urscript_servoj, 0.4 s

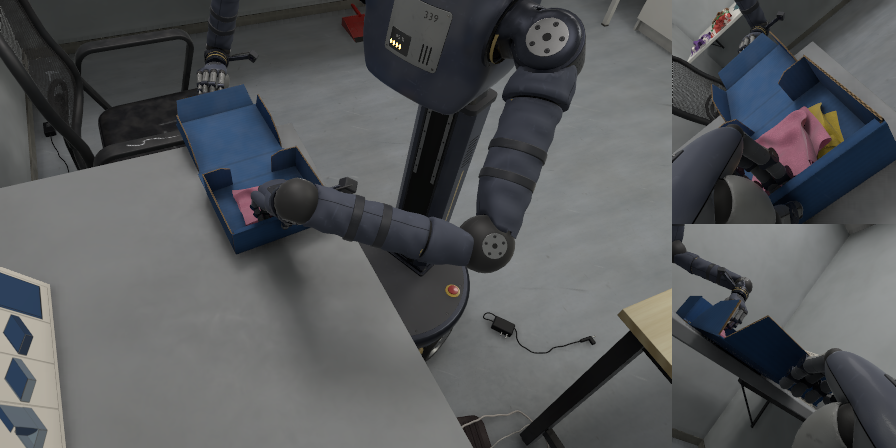R joints 19 76 -107 59 47 102 14, 250 -477 781, 54 61 -58, 39 44 81, 74, tips 15 2 125, 21 91 125, 4 91 125, -13 92 121, -28 93 108. L joints 47 20 -59 91 84 -77 -56, 435 -26 853, -4 -7 -100, 36 93 -8, 5, tips 16 -36 124, 22 -56 125, 5 -56 125, -13 -56 121, -27 -55 109. Torso joints 697. Base. Camera 861 469 1633, -49 -41 -77, -69 72 6
servoj([0.3327, 1.3192, -1.8740, 1.0283, 0.8189, 1.7784, 0.2500]) # right
rq_move(58) # right
set_thumb([0.015, 0.002, 0.125]) # right
set_index([0.021, 0.091, 0.125]) # right
set_middle([0.004, 0.091, 0.125]) # right
set_ring([-0.013, 0.092, 0.121]) # right
set_little([-0.028, 0.093, 0.108]) # right
servoj([0.8228, 0.3575, -1.0223, 1.5969, 1.4743, -1.3521, -0.9776]) # left
rq_move(243) # left
set_thumb([0.016, -0.036, 0.124]) # left
set_index([0.022, -0.056, 0.125]) # left
set_middle([0.005, -0.056, 0.125]) # left
set_ring([-0.013, -0.056, 0.121]) # left
set_little([-0.027, -0.055, 0.109]) # left
set_torso([0.697])
set_base([0.000, 0.000, 0.0000])

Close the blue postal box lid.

servoj([0.3324, 1.2399, -1.8590, 1.0051, 0.7912, 1.7589, 0.2228]) # right
set_ring([-0.013, 0.092, 0.122]) # right
set_little([-0.028, 0.094, 0.108]) # right
servoj([0.8203, 0.3569, -1.0231, 1.5936, 1.4734, -1.3498, -0.9794]) # left
rq_move(255) # left
set_thumb([0.016, -0.053, 0.118]) # left
set_index([0.021, -0.046, 0.122]) # left
set_middle([0.004, -0.052, 0.123]) # left
set_ring([-0.012, -0.055, 0.121]) # left
set_little([-0.027, -0.053, 0.109]) # left
set_base([0.000, 0.000, 0.0003])
